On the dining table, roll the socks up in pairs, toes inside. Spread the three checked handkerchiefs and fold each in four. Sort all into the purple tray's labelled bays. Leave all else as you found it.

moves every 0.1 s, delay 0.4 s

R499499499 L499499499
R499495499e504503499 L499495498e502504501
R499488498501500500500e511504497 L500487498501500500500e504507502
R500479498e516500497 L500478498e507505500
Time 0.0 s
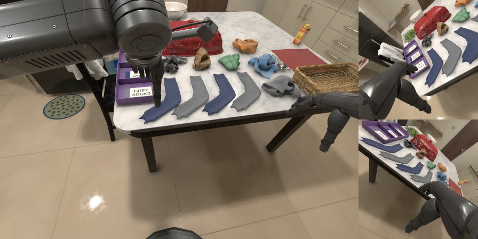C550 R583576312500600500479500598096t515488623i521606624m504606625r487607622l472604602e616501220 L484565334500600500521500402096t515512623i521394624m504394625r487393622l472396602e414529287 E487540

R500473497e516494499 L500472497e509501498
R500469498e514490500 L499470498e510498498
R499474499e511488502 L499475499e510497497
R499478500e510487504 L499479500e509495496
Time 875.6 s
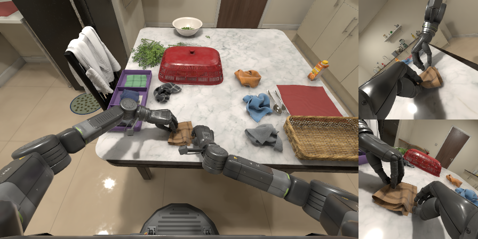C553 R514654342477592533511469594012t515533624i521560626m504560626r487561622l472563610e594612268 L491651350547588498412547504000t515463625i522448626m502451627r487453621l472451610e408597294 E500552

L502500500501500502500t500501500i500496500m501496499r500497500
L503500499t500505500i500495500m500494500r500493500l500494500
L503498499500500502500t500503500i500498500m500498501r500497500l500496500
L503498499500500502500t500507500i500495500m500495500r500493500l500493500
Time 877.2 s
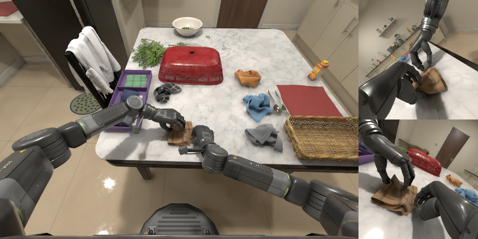C553 R514654342477592533511469594012t515533624i521560626m504560626r487561622l472563610e594612268 L495651350538593498407538504033t515477624i521429625m504429625r488429622l473427610e409593298 E500552

L504500499501500511500
L503500499500500511500
L502500499500500511500
L502500499501500511500t500498500i500502500m500502500r500502500l500502500
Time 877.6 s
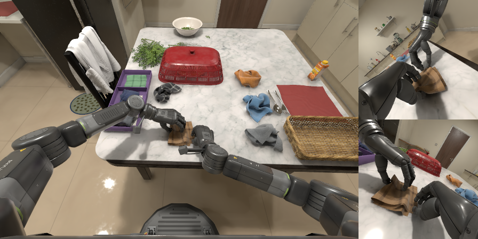C553 R514654342477592533511469594012t515533624i521560626m504560626r487561622l472563610e594612268 L495652350534594499406534504033t515477624i521429625m504429625r488428622l473427610e409592298 E500552

L501500499501500507500t501496500i500501500m500501500r500505500l500505500
L499500499500500502500t501488497i500505499m500503499r500505500
L497500499t502476493i499511497m500506498r500504500l500504500
L496499499500500499500t503470489i499516496m500509498
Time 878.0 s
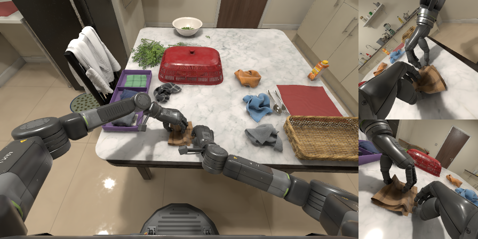C553 R514654342477592533511469594012t515533624i521560626m504560626r487561622l472563610e594612268 L495652350518598499402519504033t515477624i521429625m504429625r488429622l473427610e411587302 E500552

L496499500500500498500m500507498r500502500l500502500
L495499500t498517506i501492503m500498502r500503500l500503500
L495500500500500499500m500501502r500503500l500503500
Rt499495502 L496499499500500499500r500504500l500504500
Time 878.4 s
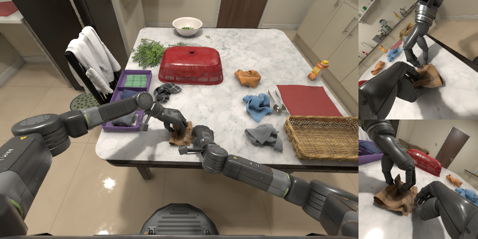C553 R514654342477592533511469594012t515533624i521560626m504560626r487561622l472563610e594612268 L494653350515599500401515504001t517454618i520440623m504436623r488434622l472432610e411585303 E500552

L496499499500500498500i500498500m500504500
L496499499500500497500t501492498i500505499m500501499
L497500500t502481494i499510497m500502498e497500498
L497499500500500498500t500496500i500504500m500504500r500504500l500504500e497499499
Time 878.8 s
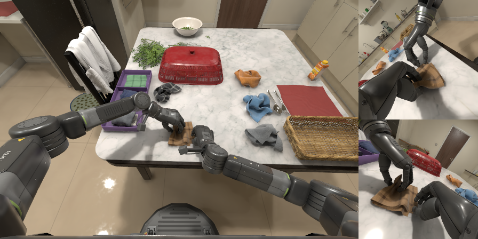C553 R514654342477592533511469594012t515533624i521560626m504560626r487561622l472563610e594612268 L493653350517599499402517504019t515469624i521433626m504437625r488438622l472436610e409586302 E500552

L497499500500500498500i500501501m500503501
Rt499494501 L497499500500500497500t499506503i500500501m500503501r500506500l500506500
Rt499494500 L497499500500500497500t500500501i500503500m500504500r500506500l500506499
L498499499500500498500t500497500i500504500m500505500r500506500l500506499
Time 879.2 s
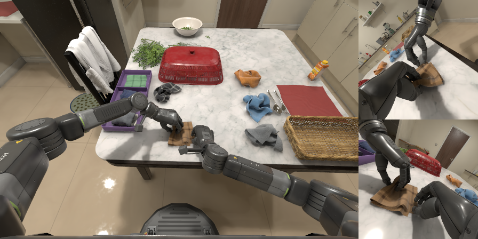C553 R514653342477592533511469594012t515534625i521560626m504560626r487561622l472563610e594612268 L491653350520598499402520504003t516458621i521440624m504440624r488440622l472439610e408586301 E500552

L499500499500500499500t500496500m500505500r500506500l500506500
Lt500496500i500504500m500505500r500505500l500505500
Lt500496500i500504500m500505500
Lt500495500i500505500m500506500
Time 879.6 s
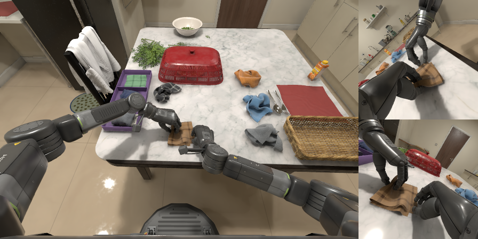C553 R514654342477592533511469595012t515533625i521560626m504560626r487561622l472563610e594612268 L490653350524597499403524504006t515463624i521440625m504444625r488447622l472445609e407588300 E500552

Lt500493500i500506500m500506499
Lt500497499i500506499
Rt498495501 Li500508498m501503498
Lt501488496i499505498m501505497
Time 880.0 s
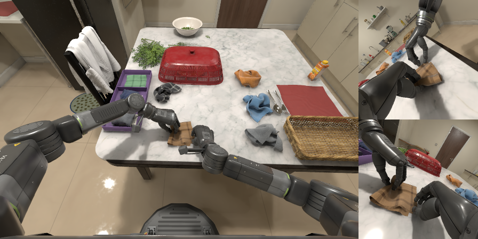C553 R514654342477592533511469594012t515533624i521560626m504560626r487561622l472563610e594612268 L490653350524597499403524504001t515462625i521443626m504448626r488452622l472451609e407588300 E500552

Lt503475491i499510496m501508496
Rt498496501 Lt504464485i498516493m501511494
Lt505461481i498519491m501513493
hold
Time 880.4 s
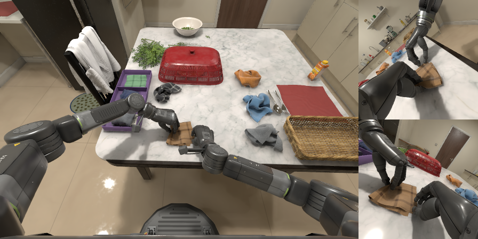C553 R514654342477592533511469594012t515533624i521560626m504560626r487561622l472563610e594612268 L490653350524597499403524504001t514465626i522448626m504450627r488453622l472451609e407588300 E500552

Lr500501499
hold
hold
R501497499 L501499499
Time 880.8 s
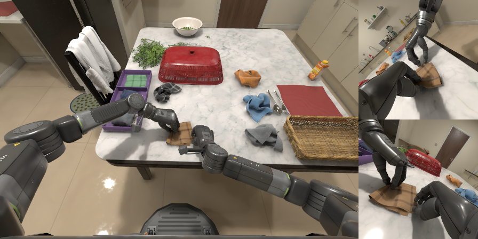C553 R514654342477592533511469594012t515533624i521560626m504560626r487561622l472563610e594612268 L490653350524597499403524504000t515462626i521447626m506449627r488452622l472451609e407588300 E500552

R501494499
R502491500
R503489500t501501500i500501500m500501500r500501500l500501500
R507487500499497499500t501502500
R511486500497495497500i500502500m500502500r500501500l500502500
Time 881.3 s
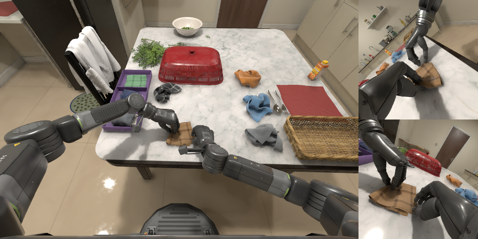C553 R514653341477592532511469595015t514530625i521560626m504560626r487561622l472563610e594612268 L491653350524597499403524504000t516462626i522447626m507448627r487452622l472451609e407588300 E500552

R518485500495494497500
R525484500495493497500r500501500
R533483500495493497500t501499500i500501500m500501500l501501500e534468500
R539483499495493497500r500501500e536463497
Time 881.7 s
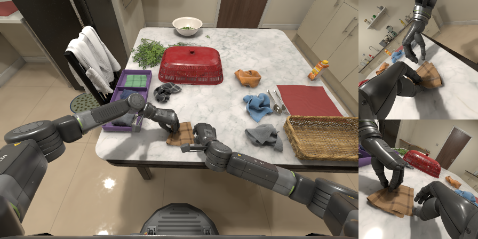C553 R517649341478593531508470595015t514531625i521561626m504561626r487562622l472564610e596610269 L491652350524597499403524504000t516462626i522447626m507448627r487452622l472451609e407588300 E500552

R545482499495493497500t501498500i500502500m500502500r500502500l500502500e538459491
R545483499496494497500e534460488
R530487499497496498500i500501500
R511494499
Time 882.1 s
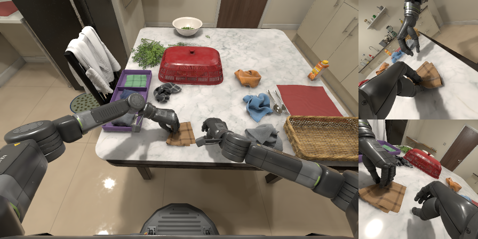C553 R528643341480595522498477597017t515531625i521563626m504563626r487563622l473565610e607601270 L491653350524597499403524504000t515462626i522447626m507448627r487452622l472451609e407588300 E500552

hold
hold
hold
R500498500 L503491499500500501500
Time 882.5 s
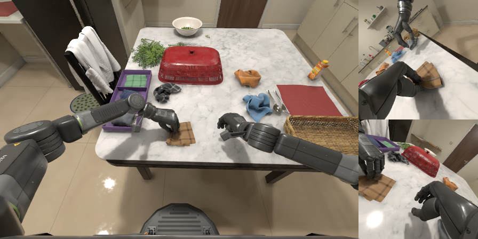C553 R542637341481597515490483598020t515529625i521564626m504565626r487565622l472567610e620585266 L490652350524597499403524504000t515462626i522447626m507448627r487452622l472451609e407588300 E500552

R501496501499501499500 L506483499500500502500
R501494502499501498500 L507478500500500503500
R500494502499500498500 L506478500500500503500
R500494502498500498500 L506477500500500503500
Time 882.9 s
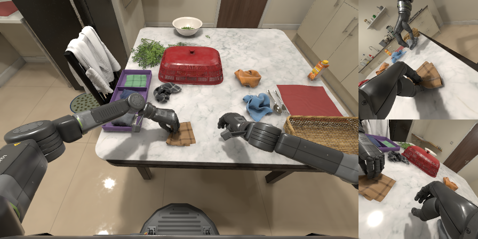C553 R543637341481597515490483598020t515529625i521564626m504565626r487565622l472567610e620585266 L491652350524597499403524504000t515462626i522447626m507448627r487452622l472451609e407587300 E500552

R501494502 L505477500500500503500
R501494502499500498500 L503477500500498503500e498481507
R501495502499500498500 L503477499500497504500
R501494502499500498500 L502475500500496504500
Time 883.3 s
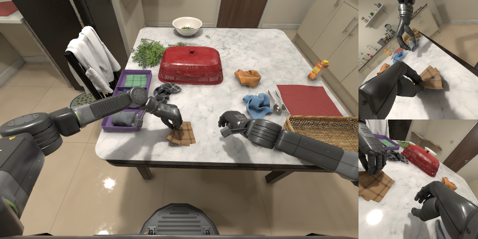C553 R543635342484598513491485598020t515529625i521564626m504565626r487565622l472567610e620584268 L494643350519598499402519504000t515462626i522447626m507448627r487452622l472451609e407582303 E500552

R501494502499501498500 L502476500500496503500
R501494502499501498500 L501476501500496503500
R500494502499500498500 L501477501500496504500
R500494503499500498500 L501478501500495504500
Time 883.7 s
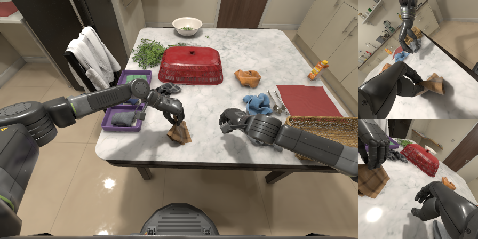C553 R544634343486598512490487599020t515529625i521564626m504565626r487565622l472567610e619584269 L495635350515599500401515501000t515462626i522447626m507448627r487452622l472451609e406576305 E500552

R500495502499500498500 L501481501500495503500
R500495502500500498500 L498484501499491502500e496484502
R499495502 L494485501498486502500e491481499
R499495501500500499500 L488486502498483501500e486480496
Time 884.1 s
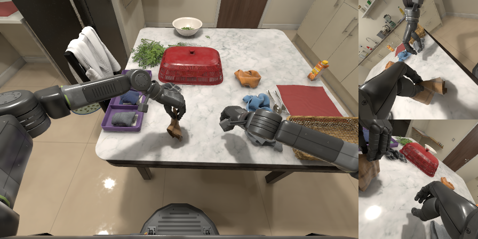C553 R545632344489599510491489599020t515529625i521564626m504565626r487565622l472567610e619583271 L496625351509600500401509494000t516462626i522447626m507448627r487452622l472451609e405567308 E500552

R499495501500500498500 L483486502499483501500e483483493
R499496501 L478488502499482501500
R498495501 L475488503499482501500
R499495501500501499500 L472489503498483501500
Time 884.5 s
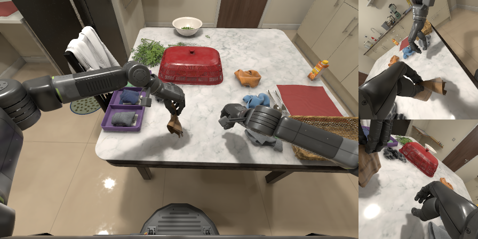C553 R545630345491599510490489599020t515529625i521564626m504565626r487565622l472567610e618582273 L493619352506600500403506477000t516462626i522447626m508448627r487452622l472451609e402560307 E500552

R499496501501501498500 L471490503498483501500
R500496502 L470492502498483501500
R500496501500500499500 L469492502498482502500
R500496501500500499500 L471493502498483502500e484489487
